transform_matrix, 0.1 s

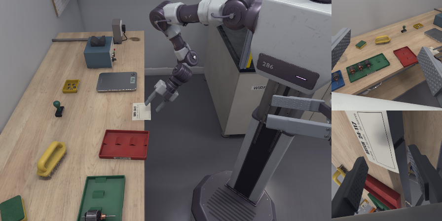R 225 -495 23, 59 -33 -73, -54 51 -67, 60. L 454 72 517, 28 -95 -17, -93 -21 -31, 104. Camera 842 130 827, -55 -48 -69, -66 75 1
right matrix: -0.592 -0.545 0.593 0.225 -0.796 0.507 -0.329 -0.495 -0.121 -0.668 -0.734 0.023; gripper: 0.060
left matrix: -0.260 -0.925 0.277 0.454 -0.247 -0.214 -0.945 0.072 0.934 -0.314 -0.173 0.517; gripper: 0.104

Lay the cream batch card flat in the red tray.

right matrix: -0.587 -0.474 0.657 0.221 -0.797 0.482 -0.365 -0.492 -0.144 -0.737 -0.660 -0.002
left matrix: -0.261 -0.925 0.278 0.453 -0.246 -0.215 -0.945 0.072 0.933 -0.315 -0.172 0.517
